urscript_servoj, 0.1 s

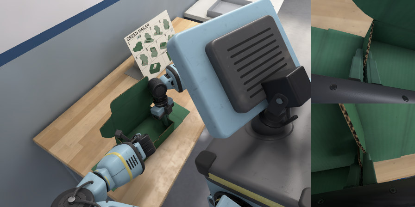R joints 111 24 -100 88 102 -86 63, 465 -98 35, -30 0 -95, 1 -100 0, 2. L joints 115 34 -113 118 35 -72 101, 531 134 35, 64 0 -77, 0 -100 1, 3. Torso joints 414. Base. Camera 134 380 834, 42 -51 -75, -77 -64 0
servoj([1.9459, 0.4132, -1.7423, 1.5439, 1.7835, -1.5038, 1.0938]) # right
rq_move(250) # right
servoj([2.0026, 0.6010, -1.9787, 2.0655, 0.6091, -1.2575, 1.7667]) # left
rq_move(248) # left
set_torso([0.414])
set_base([0.000, 0.000, 0.0000])

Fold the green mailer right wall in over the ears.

servoj([1.9454, 0.4120, -1.7448, 1.5403, 1.7831, -1.5085, 1.0877]) # right
rq_move(255) # right
servoj([1.9748, 0.5921, -2.0053, 2.0686, 0.4780, -1.2864, 1.8335]) # left
rq_move(244) # left
